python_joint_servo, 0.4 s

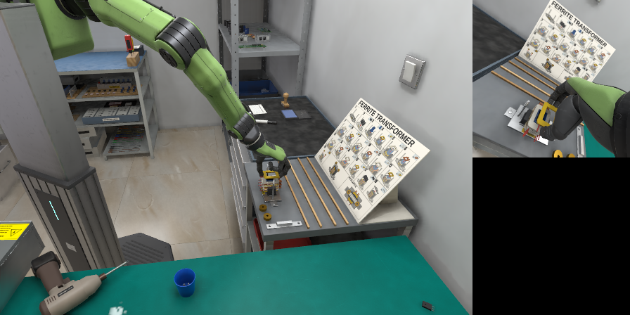R joints -57 71 75 -19 123, 180 -671 939, 2 0 -100, 48 -88 1, 47, tips 15 14 124, 23 77 126, 7 77 125, -10 37 62. Torso joints 917. Base. Camera -598 -900 1519, 76 35 -54, 41 -91 -1
arm.servo_j([-0.987, 1.238, 1.310, -0.328, 2.144])
arm.gripper.move(0.047)
arm.move_thumb(0.015, 0.014, 0.124)
arm.move_index(0.023, 0.077, 0.126)
arm.move_middle(0.007, 0.077, 0.125)
arm.move_ring(-0.010, 0.037, 0.062)
torso.move(0.917)
base.move(0.000, 0.000, 0.000)

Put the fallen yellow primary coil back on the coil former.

arm.servo_j([-0.909, 1.169, 1.248, -0.263, 2.029])
arm.gripper.move(0.033)
arm.move_thumb(0.016, 0.027, 0.123)
arm.move_index(0.024, 0.070, 0.125)
arm.move_middle(0.006, 0.070, 0.124)
